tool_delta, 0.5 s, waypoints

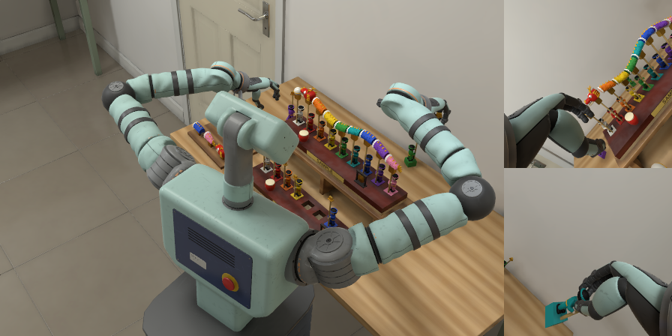R 453 973 1240, 32 94 13, 78 -34 53, 13, tips 12 25 104, 20 51 105, 5 50 105. L 31 1096 1523, 29 94 18, -81 34 -48, 39, tips 12 -14 104, 20 -65 105, 5 -65 105. Base. Camera 1381, -1 67 74, 100 2 0

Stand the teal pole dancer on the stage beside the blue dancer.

R503498498500500500487t500505499i500497499m500497499 L498502500500500500499t500500500i500500500m500500500 B487568454
